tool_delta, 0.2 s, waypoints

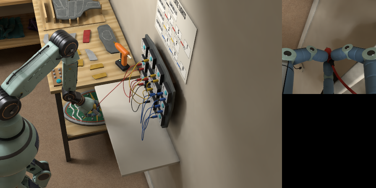R -155 1680 1360, 58 80 10, 78 -59 20, 8, tips 0 -11 131, 12 5 132, -11 5 132. Base. Camera 2425, 4 74 67, 100 -5 0

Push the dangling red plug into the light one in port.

R499516460499501502492t500513489i478489480m522489480 B500500500
